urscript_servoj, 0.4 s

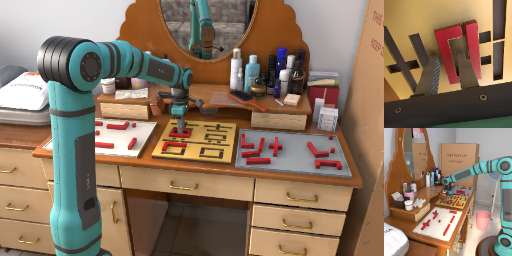R joints 19 6 111 0 64 -106, 642 -204 32, 0 0 -100, -100 6 0, 26. Camera -554 -416 696, 87 12 -48, 13 -99 -2
servoj([0.3383, 0.0978, 1.9346, 0.0045, 1.1092, -1.8544])
rq_move(195)

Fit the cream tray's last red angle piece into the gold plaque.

servoj([0.3340, 0.0851, 1.9158, 0.0045, 1.1404, -1.8501])
